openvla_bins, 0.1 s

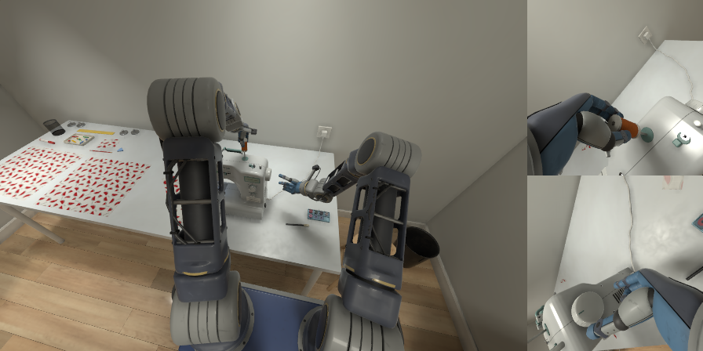R 79 21 890, -90 -37 23, 7 41 91, 49, tips 13 -4 105, 13 79 107, 5 36 62, -9 34 56. L -82 -140 829, 0 69 72, -21 71 -68, 17, tips 12 -24 104, 17 -54 106, 3 -53 105, -10 -47 102. Camera 882, 0 -69 -72

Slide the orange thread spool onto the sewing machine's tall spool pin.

128 128 128 128 128 128 157 128 128 128 128 128 128 128 128 128 128 128 128 128 129 129 128 128 128 8 128 128 128 128 128 128 128 128 128 128 128 128
